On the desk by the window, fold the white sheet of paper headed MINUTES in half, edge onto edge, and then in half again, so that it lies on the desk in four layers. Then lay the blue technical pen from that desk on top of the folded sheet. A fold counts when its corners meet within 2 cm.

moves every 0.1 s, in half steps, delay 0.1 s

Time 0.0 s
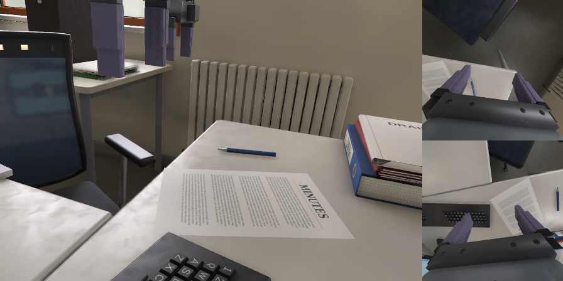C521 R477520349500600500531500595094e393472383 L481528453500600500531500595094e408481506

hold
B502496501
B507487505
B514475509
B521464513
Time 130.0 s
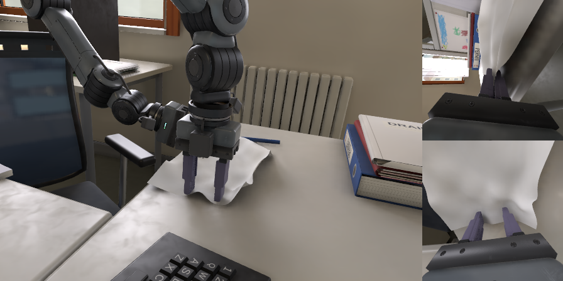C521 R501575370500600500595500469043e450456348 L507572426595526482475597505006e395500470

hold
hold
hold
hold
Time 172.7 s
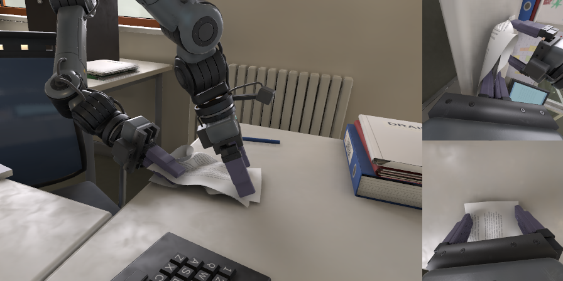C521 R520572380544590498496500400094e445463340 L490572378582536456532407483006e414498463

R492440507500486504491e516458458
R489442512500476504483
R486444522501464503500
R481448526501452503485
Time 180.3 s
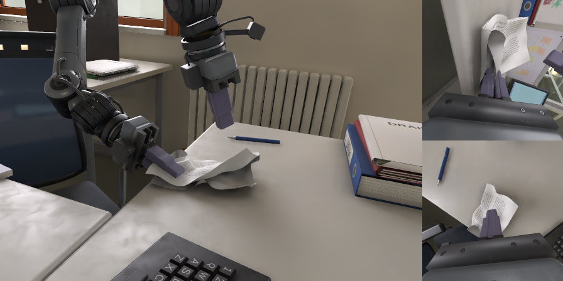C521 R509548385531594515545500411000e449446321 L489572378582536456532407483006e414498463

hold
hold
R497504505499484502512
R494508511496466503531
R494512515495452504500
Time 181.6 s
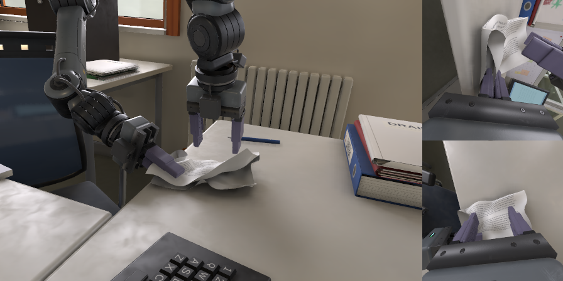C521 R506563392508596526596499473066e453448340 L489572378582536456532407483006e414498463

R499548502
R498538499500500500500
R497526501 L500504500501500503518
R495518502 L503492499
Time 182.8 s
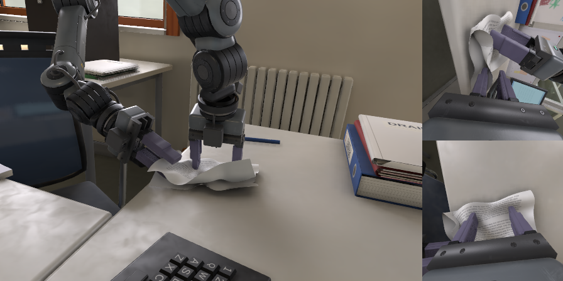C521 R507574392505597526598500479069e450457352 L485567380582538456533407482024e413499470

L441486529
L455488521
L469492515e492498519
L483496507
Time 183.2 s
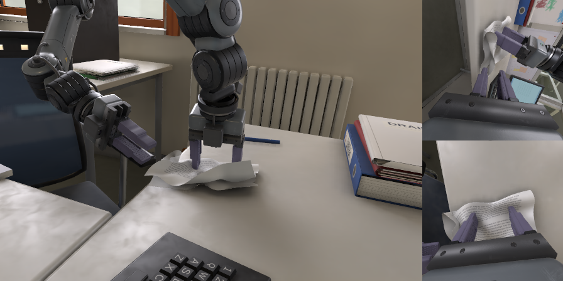C521 R507574392505597526598500479069e450457352 L474564386582538456533407482024e407500480

hold
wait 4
L497502501
hold
hold
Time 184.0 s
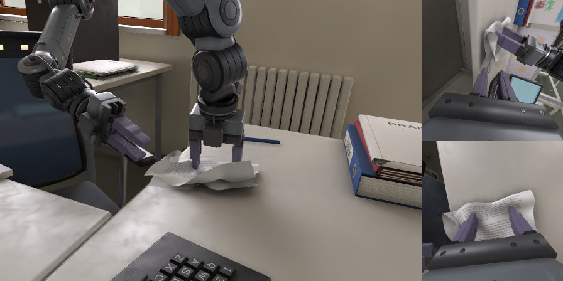C521 R507574392505597526598500479069e450457352 L472564387582537456533407482024e407499481

hold
L491486504490498501500
L483470511479498505504
L476458519466496509500
R494508499498502499500 L474452522453494511511
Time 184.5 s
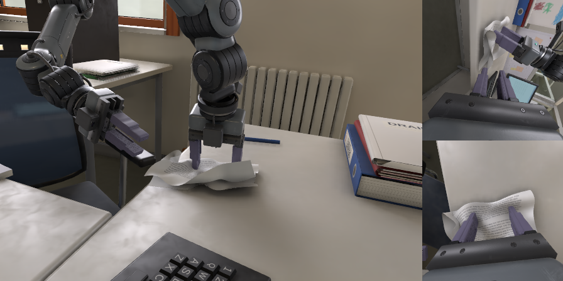C521 R507574392505597526598500479069e450457352 L470561388581535454535407490024e405499484

R491508500497512501500 L476456523441492513500
R490508501496522500500 L481464526431490515522
R485508503494534499500 L488470530420486514500
R482508504493544501500 L493474535415482513511
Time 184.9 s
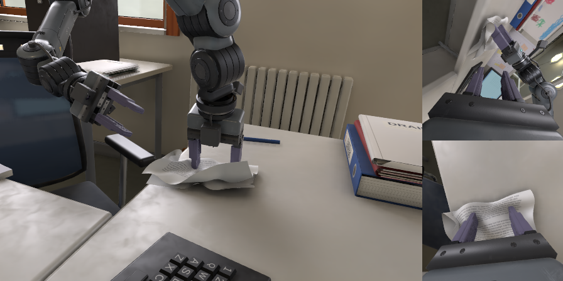C521 R506574392507597523596500471069e450456351 L466551393582522447543416532046e400497493

R479508505494550503500 L494480536412478516500e451504469
R478508506494552506500 L495486538413474519511e444506452
R478508504494554506500 L498494538415472522500
R476508503493554508500 L501500537418472526512
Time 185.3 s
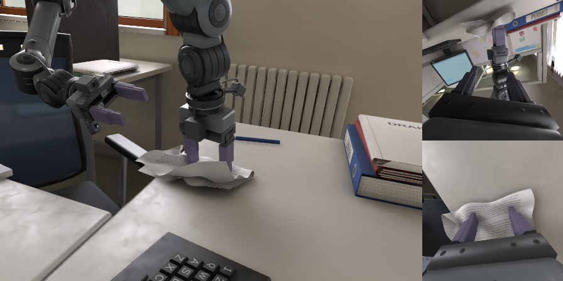C521 R503574393511598516580501440069e449458348 L465546401589498455541460582068e389498488

R476508503493554510500 L501504537420472530500
R474508506493552508500 L503508540423470533507
R474508506493552508500 L503512540424472539500
R473508504494554506500 L503514536425476541500e457488495
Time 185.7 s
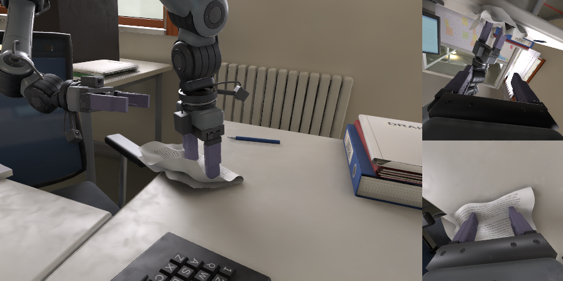C521 R499574394510599507551501414069e448460350 L466547410597498478522523595087e375497477

R474508506495554504500 L505518537427480542500e464486512
R474508506497552505500 L503520536426484544500e467486528
R474508506499552506500 L503528533426488544500
R474508506498552508500 L502536530427492542500
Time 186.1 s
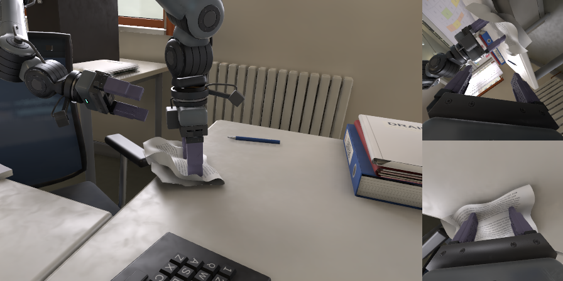C521 R495575395507600502514501401069e446463351 L467551417597521488492574567087e367494479

R475508505498548508500 L503540524435496536500
R477508506499540506500 L502542517445498530500
R480508503499532506500 L501542510459500521500
R484508500499524506500 L499538506473502513500
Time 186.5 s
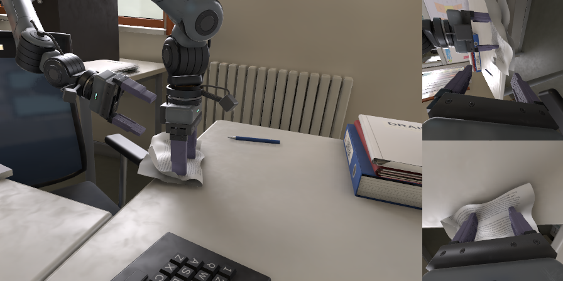C521 R490575397503600500479501402069e444466352 L468559423589539477467591524087e364492487

L498522504485500506500
R492508498
hold
hold
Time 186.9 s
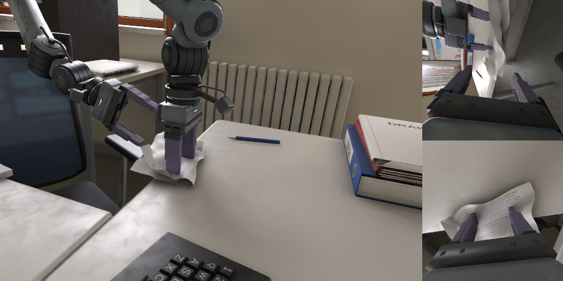C521 R489575397501600500469500405069e443466353 L468564423587540472462592512087e366492488

L506506497499502497500
L517514493498502495500
L531522489498500492500
L540526485495500488500
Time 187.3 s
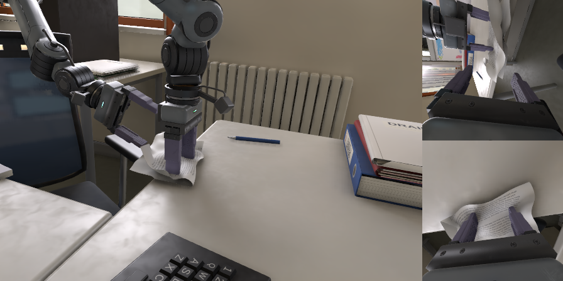C521 R489575397501600500469500405069e443466353 L470566423588538471464592512087e368493487

L547528484496500486500
L546526486498500487500
L535518489496500491500
L523512494497500494473
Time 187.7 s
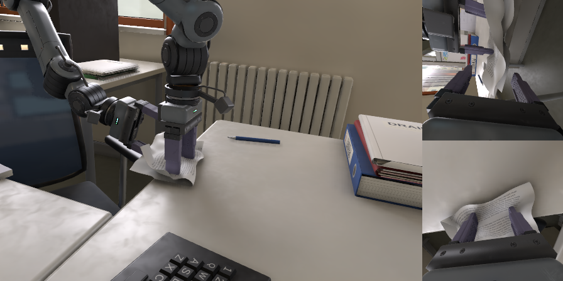C521 R489575397501600500469500405069e443466353 L480571419591529470473596509087e378498479

L511508501
L504504505500500500460
L500504509502500501460
L500504509500500500460
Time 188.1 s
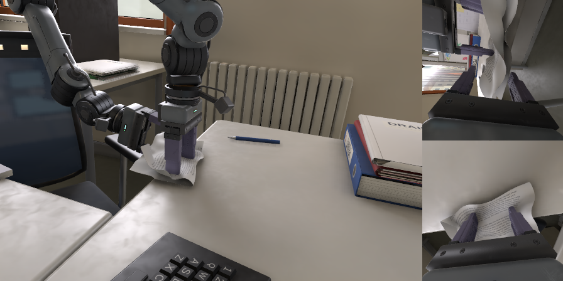C521 R489575397501600500469500405069e443466353 L484573419592525470476597508066e382499476

L498502508500500500461
L498502508500500500463
L499500506
hold
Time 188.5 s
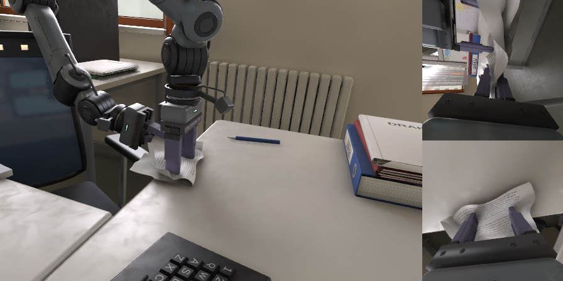C521 R489575397501600500469500405069e443466353 L485573421592525470476597508009e382499477

hold
hold
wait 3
R502506496497502496500 L504496500501498503500
R510506494496502491500 L513492498503498504500e507500508
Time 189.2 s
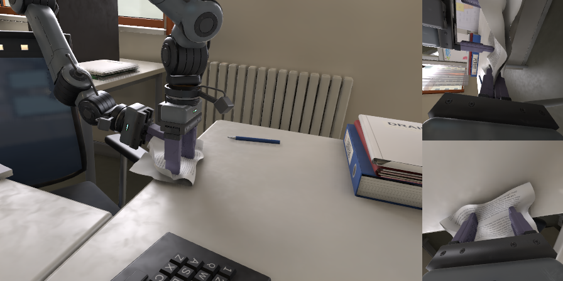C521 R489575397501600500469500405069e443466353 L485573421592525469476597508007e382499477

R520506488495500488500 L522490494501500503500
R532504483493500487500 L533490490
R537504481493502487500 L539492487500500500500
R540504481493502487500 L540496485
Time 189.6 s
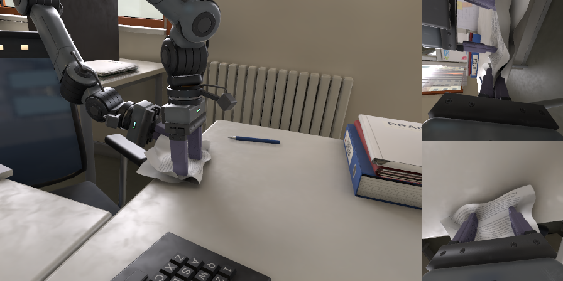C521 R494575396509600498469501405069e443466351 L490571419591527470474596508006e385499478

R540504481493500487500 L539498487
R537504481491500486500 L536498488
R530504482491500486500 L530496491
R521504486493500487500 L520498493
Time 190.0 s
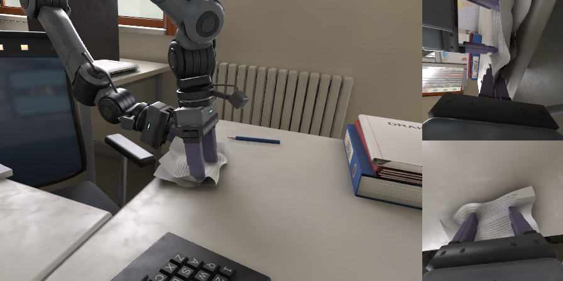C521 R502574393519598495469501405069e444465352 L499571416591527470474596508007e391500474

R512504491 L511500497
hold
hold
hold
hold
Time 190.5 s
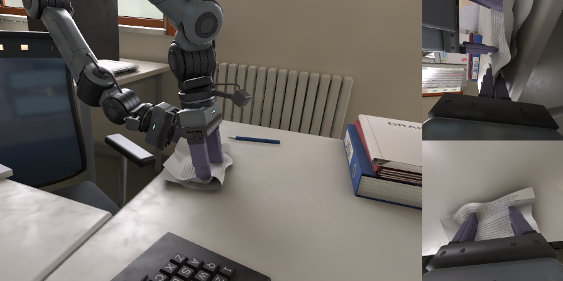C521 R504574392523597494469501405069e444465352 L501571416591527470474596508007e394500473

R498488495497498496500
R498472495497492494500
R501462498499484493500
R499458502504472493506
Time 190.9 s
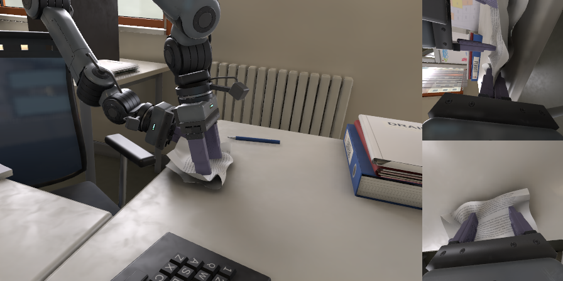C521 R504571392526596494474501404069e445464347 L501571416591527470474596508006e394500473

R496462503509450491500
R495468504512432486514
R493474505514418478500
R491480509517408473517
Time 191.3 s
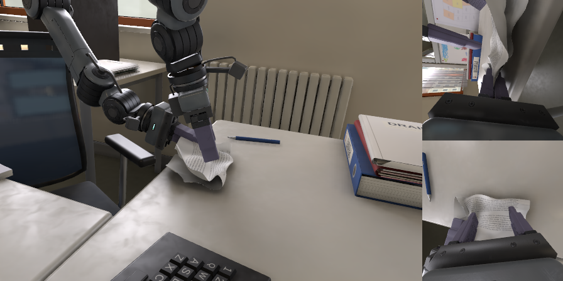C521 R503563392533593513515508402069e446458331 L501571416591527470474596508006e394500473

R492490511517410468500
R493498512518416467516
R494506515523420467500
R497510514527422471500
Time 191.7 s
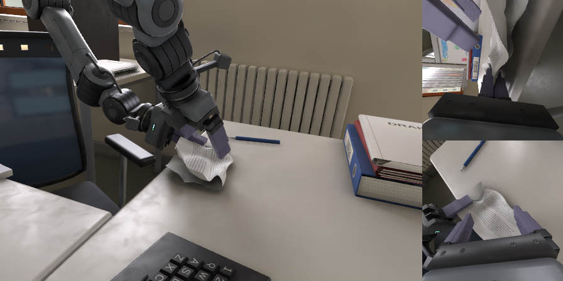C521 R501561395534581547574508434089e444453318 L501571416591527470474596508006e394500473

R498518512527432476500
R501524512525448479500
R500534509518466487500
R499540506511482492500
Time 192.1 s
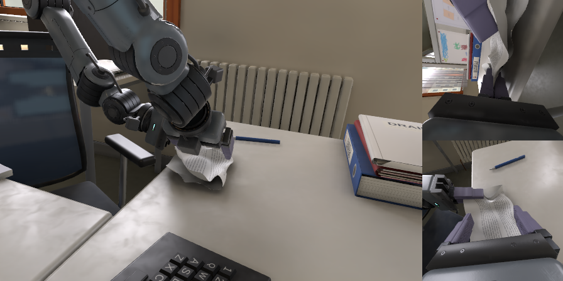C521 R501566397518565574597501475089e443459323 L501571416591527470474596508006e394500473

R500536504506492497500
R499530502
R500518500
hold
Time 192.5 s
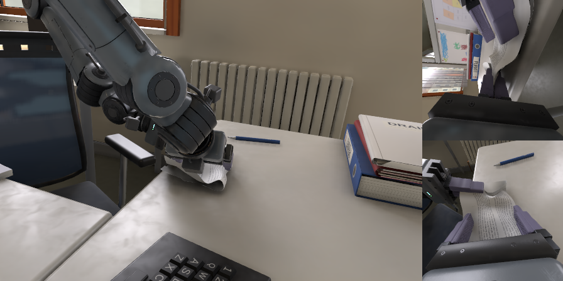C521 R501572398515562577598500481089e439468333 L501571416591527470474596508006e394500473

hold
hold
L498496499511500497500
L498492499522502494500
L499488497533502490500
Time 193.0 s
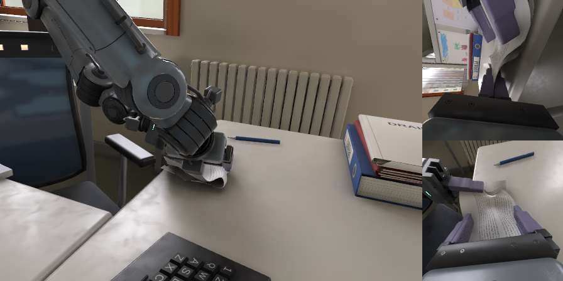C521 R501572398515561578598500481089e439469334 L501571416592527471475596511006e393500473

L497484496541502488500
L497480494547504484500
L497480494550504484500
L498478492550502484500e511500492
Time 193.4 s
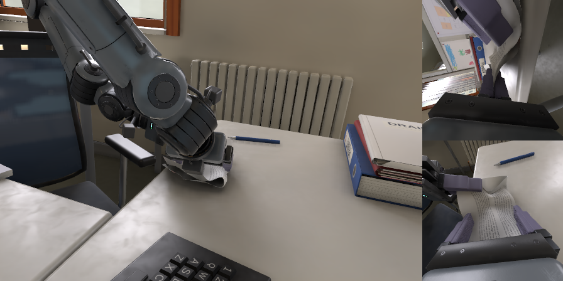C521 R501572398515561578598500481089e439469334 L500567415593527476484591540007e393500473

L497476489550502484500
L495476488551504482500
L496476486549504481500
L495478484546504482500
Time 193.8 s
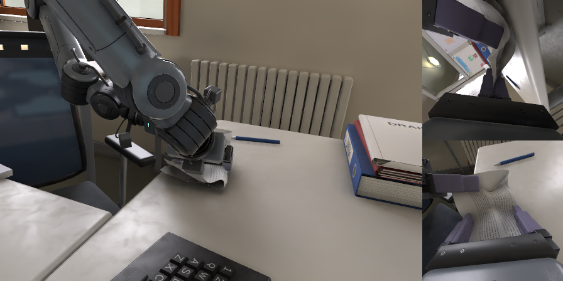C521 R501572398515561578598500481089e439469334 L500562412596523483496570571006e395500471

L496480482546506482500
L497482480548508483500
L496484478547508484500
L494486474546508486500
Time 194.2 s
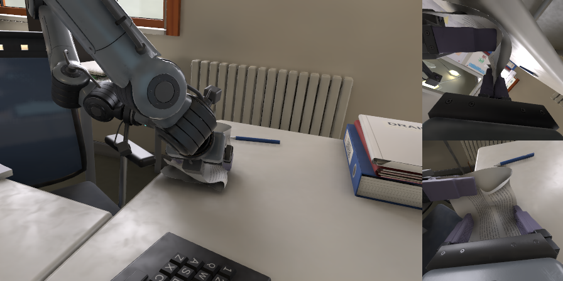C521 R501572398515561578598500481089e439469334 L499558408597516484508540591007e398500467

L493486471548508487500
L495488472548508487500
L495492472546508486500e522496480
L495496472543508487500
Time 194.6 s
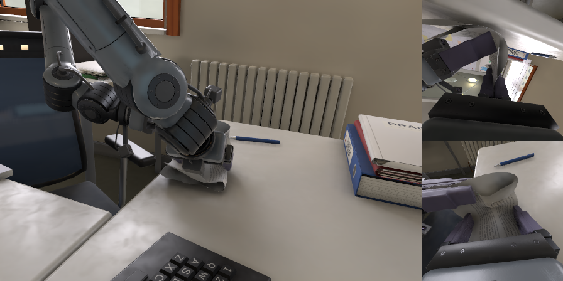C521 R501572398515561578598500481089e439469334 L498556402598513484516504599007e401500464

L495496472540508490500
L494498477532506492500
L496498482522504494500
L497496489511502497500
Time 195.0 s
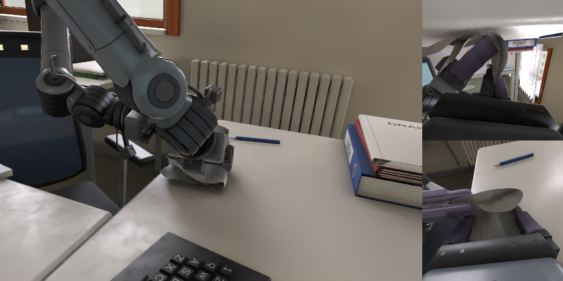C521 R501572398515561578598500481089e439469334 L497556397598511482520473594007e405499460

hold
hold
R496502495496502498494
R494496485496502498490
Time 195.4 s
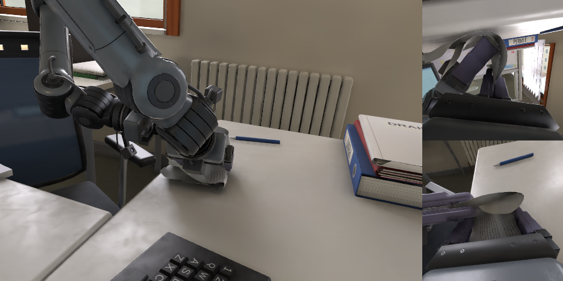C521 R501572398515561578598501481089e439469334 L497556396598511482521467592007e405499459

R496492473498500499490
R501490464500500500490
R509490457500500500490
R511494454498500499490
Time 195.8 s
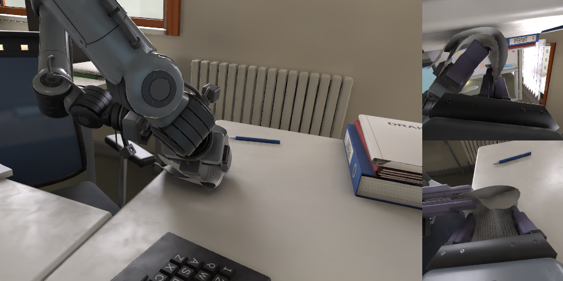C521 R500570392515561578598500481079e439466328 L496555396598510482521468593007e405499459

R513498450498500499490 L500502500
R515500451500500500490
R514504457502500501490
R513510468500500500460
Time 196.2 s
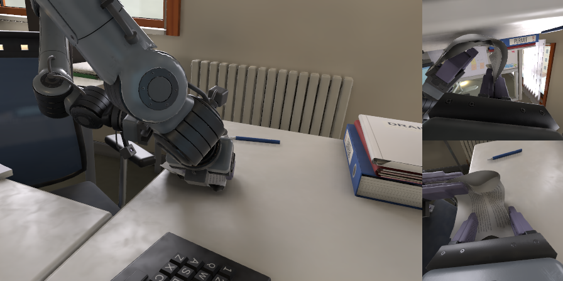C521 R504569382515562577598499481069e439466326 L496556396598510482521468593007e405499458

R510516482500500500460
R506518494500502500490
R500514500499502502490
R498506499499500502490
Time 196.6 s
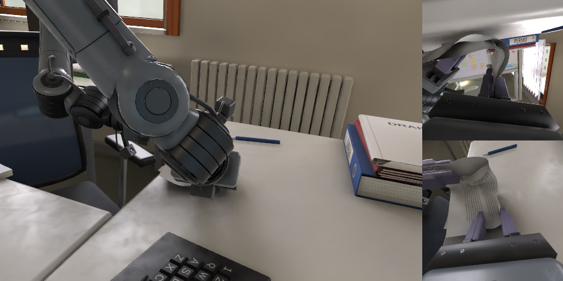C521 R506572377516561577598499481029e436471332 L496556396598510482521468593007e405499458

R498504499498500499490
R497506501498500499474
hold
hold
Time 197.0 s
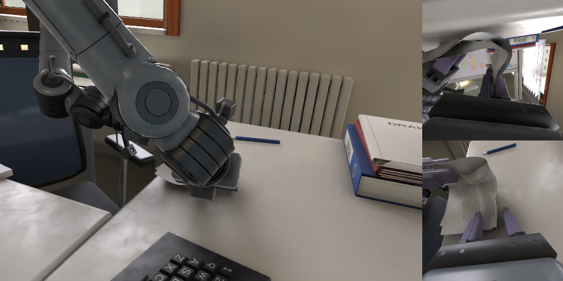C521 R506572377516562577598500481040e436472333 L496556396598510482521468593007e405499458

hold
hold
hold
hold
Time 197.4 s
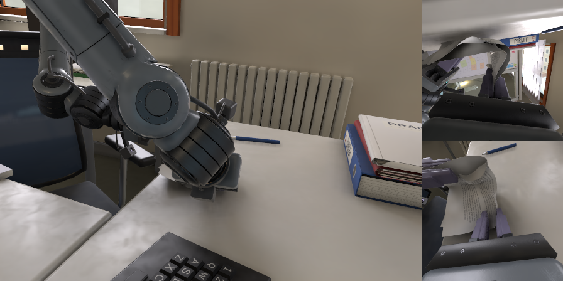C521 R506572377516562577598499480014e436472333 L496556396598510482521468593007e405499458

hold
hold
hold
Le511500501
Le524498502
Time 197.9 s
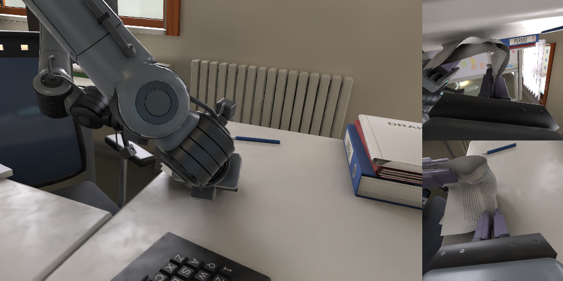C521 R506572377516562577598499481013e436472333 L496556396598510482521468593007e405499458

Le533496502
Le534496500
Le532496499
Le533494497
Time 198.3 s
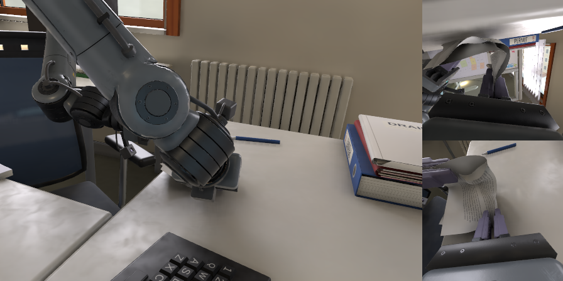C521 R506572377516562577598499481013e436472333 L496556395598510481521468593007e411498459

Le531492497
Le530492496
Le528492495
Le528492495
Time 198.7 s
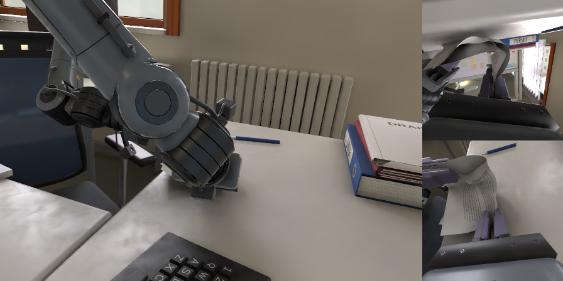C521 R506572377516562577598499481013e436472333 L496556396598510482521468593007e418497458

L500500500e528492495
Le526492494
Le524490493
L500500500e524490493
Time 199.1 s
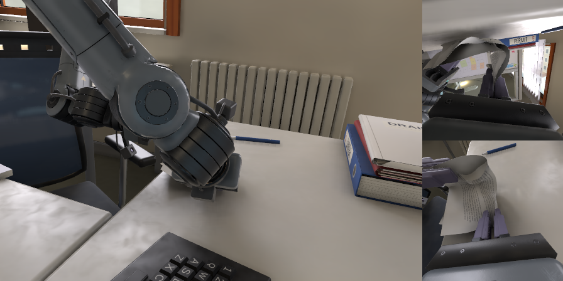C521 R506572377516562577598499481013e436472333 L496556396598510482521468593007e424495457

Le527490492
Le527490492
L501500498505502498500
L498502495513504498500
